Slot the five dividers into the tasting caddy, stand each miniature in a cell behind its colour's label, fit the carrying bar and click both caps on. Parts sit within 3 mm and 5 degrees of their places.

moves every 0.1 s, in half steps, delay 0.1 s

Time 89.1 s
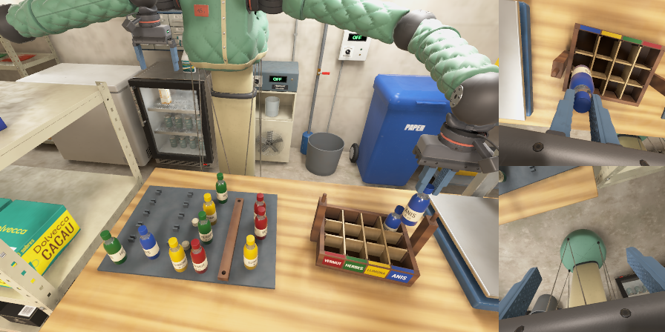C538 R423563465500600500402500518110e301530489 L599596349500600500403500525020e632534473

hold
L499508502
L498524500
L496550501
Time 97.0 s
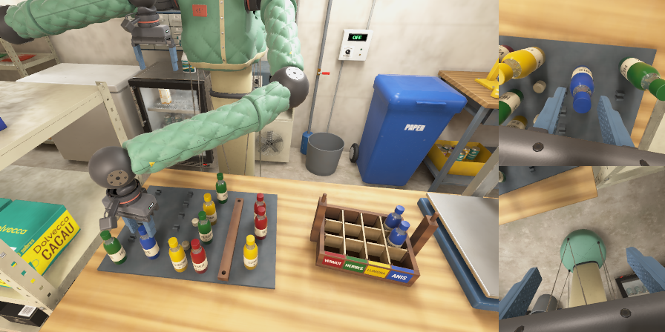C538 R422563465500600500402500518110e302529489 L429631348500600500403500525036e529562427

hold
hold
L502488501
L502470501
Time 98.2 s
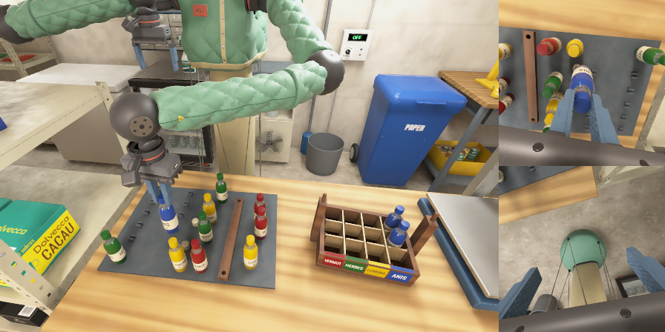C538 R422563465500600500402500518110e302530489 L453601350500600500403500525020e556550426

L609466507e572490518
L611482507e571494522
L611492507e567496523
L614496504e566498525
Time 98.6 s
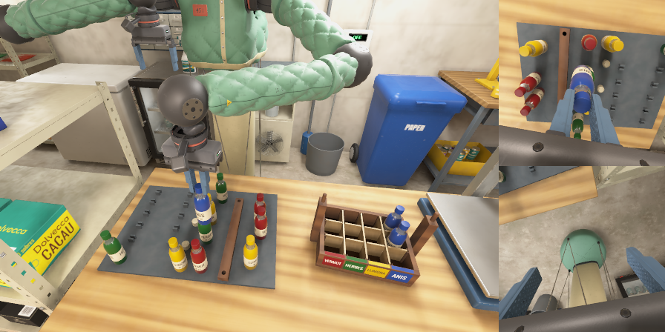C538 R422563465500600500402500518110e302529489 L476597351500600500403500526020e575548432

L613496502e564496528
L609494501
L607494499
L610496496
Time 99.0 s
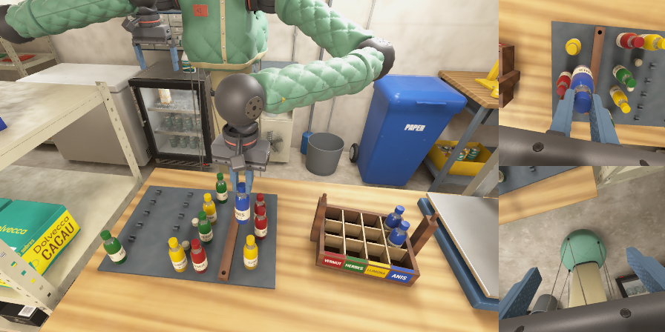C538 R423563465500600500402500518110e302529489 L498597351500600500403500525020e588547438

L608496495
L610496494e543488525
L607494493e541484525
L609494491
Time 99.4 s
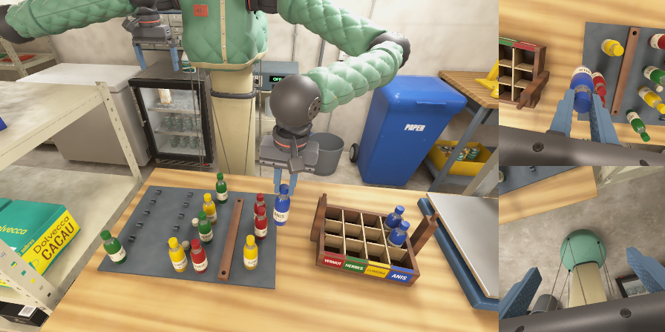C538 R423563465500600500402500518110e302529489 L525597349500600500403500525020e606543449

L604494489
L604496489500500498500
L606494487
L607494485e517490512
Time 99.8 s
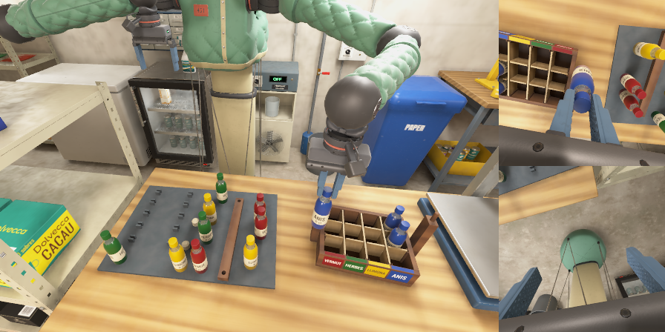C538 R423563465500600500402500518110e302530489 L548597346500600500403500526020e614541456

L609494482e515488511
L603494482e507492504
L604494479e502496501
L604494477e497496497
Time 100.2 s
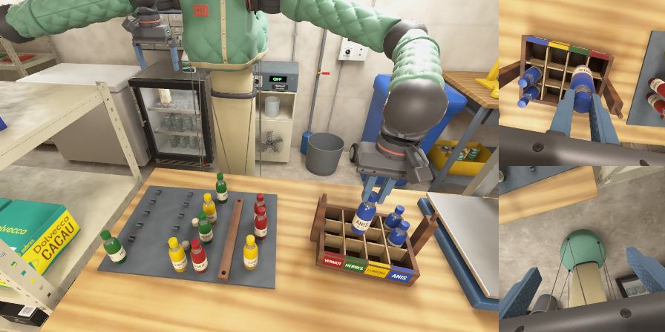C538 R423563465500600500402500518110e301530489 L569597342500600500403500526020e619539459

L600494478e492498492
L596492479e489498488
L578494481e484500483
L551494488
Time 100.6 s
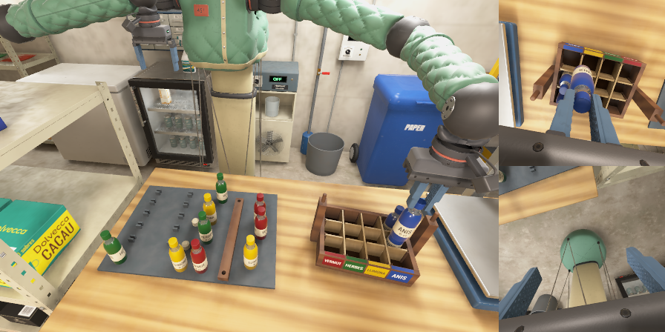C538 R423563465500600500402500518110e301530489 L591596337500600500403500525020e622537461

L524494496
L508494500
hold
hold
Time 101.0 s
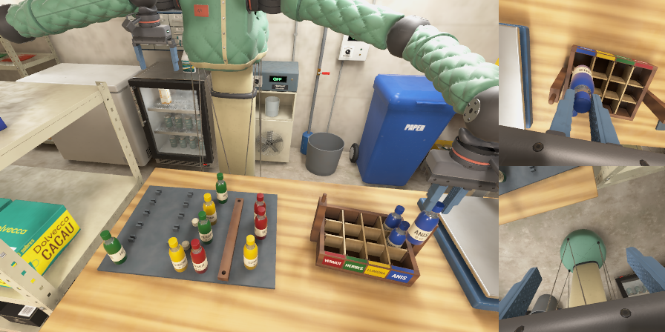C538 R423563465500600500402500518110e301530489 L596596335500600500403500526020e622536461

hold
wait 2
L495494503
hold
hold
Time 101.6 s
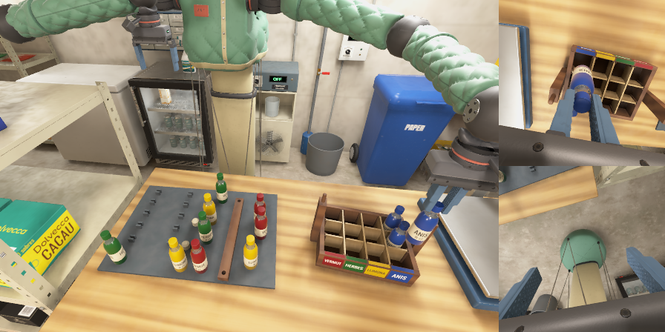C538 R423563465500600500402500518110e301530489 L596596336500600500403500526020e621536461

hold
L499508504
L499526502
L499552502
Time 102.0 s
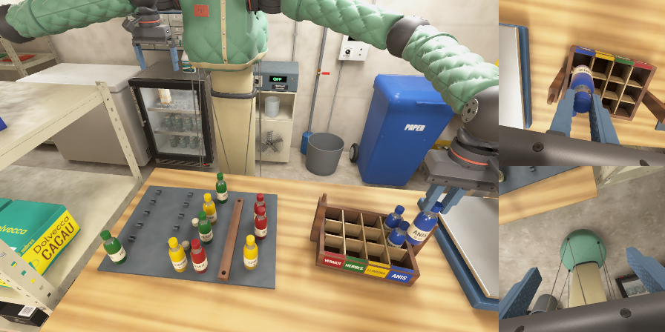C538 R423563465500600500402500518110e301530489 L596597336500600500403500525020e621537461

L499570502
L499584504
L499584502e466536479
L497578503e464532478
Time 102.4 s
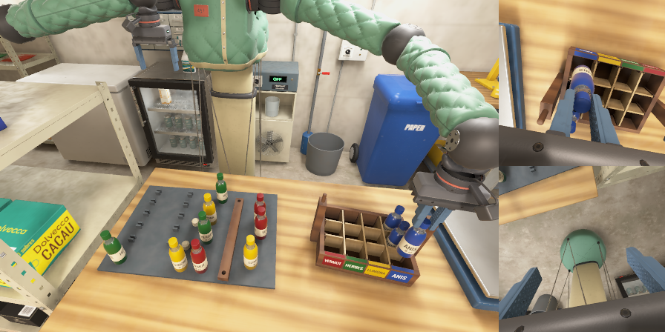C538 R423563465500600500402500518110e301530489 L596612335500600500403500525020e619543461

L497564503
L499544504
L499526504
L497508505
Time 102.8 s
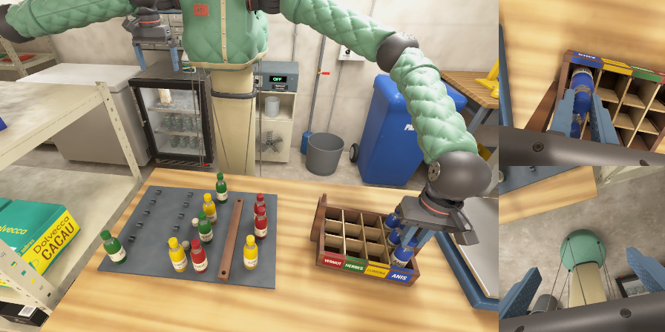C538 R423563465500600500402500518110e301529489 L596628335500600500403500525020e616548460

hold
hold
hold
L499498502500500502522
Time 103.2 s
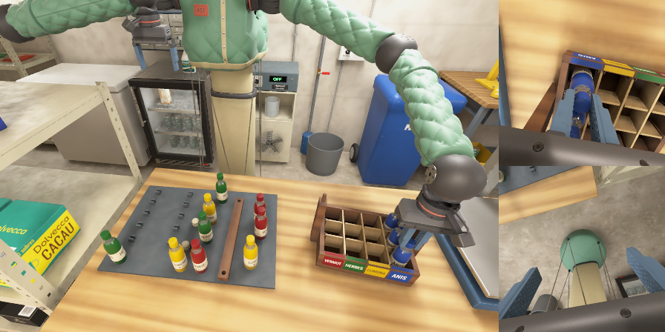C538 R423563465500600500402500518110e301529489 L596629336500600500403500526020e616549460

hold
L499498502500500500500
hold
L499484502
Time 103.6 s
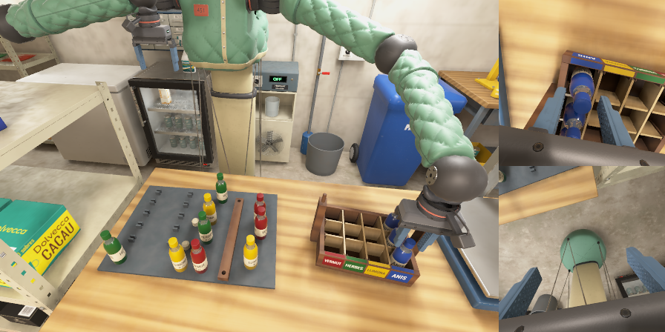C538 R423563465500600500402500518110e301530489 L596630335500600500403500526042e616549460

L499468504
L492444508
L478420511
L455418519
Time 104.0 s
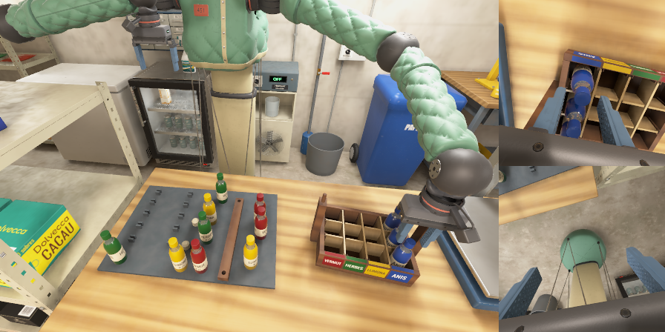C538 R423563465500600500402500518110e301529489 L595624336500600500403500526042e618547460

L428440527e496484491
L405468533
L394484531
L392496528
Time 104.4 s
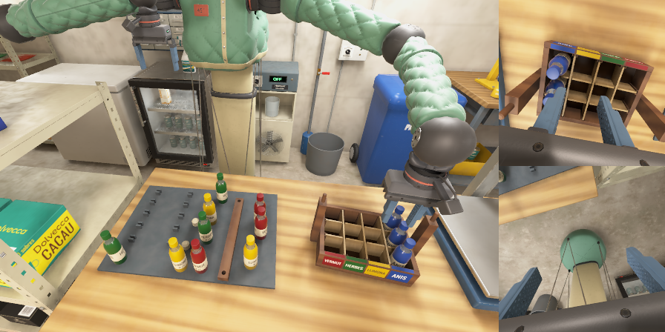C538 R423563465500600500402500518110e301530489 L578611341500600500403500526042e620543462

L393498524
L390500520e457518465
L391502516e451516460
L390504512e445522458
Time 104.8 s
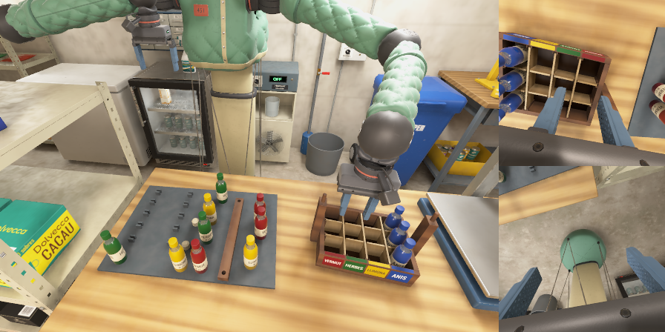C538 R423563465500600500402500518110e301529489 L558612345500600500403500525042e616545459

L388510506e435526454
L389514500e429526451
L390516495
L393518493
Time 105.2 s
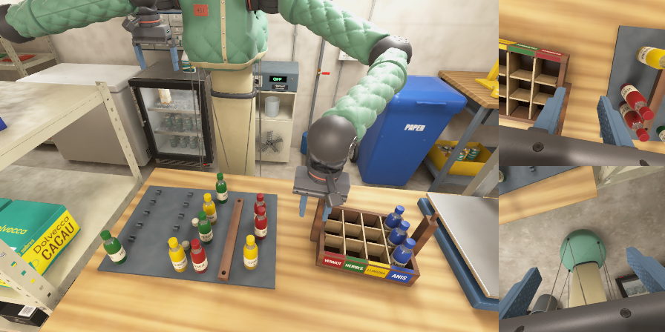C538 R423562465500600500402500518110e302529489 L534615346500600500403500526042e606549451

L396518488
L398518485
L403514482e406516452
L422510484
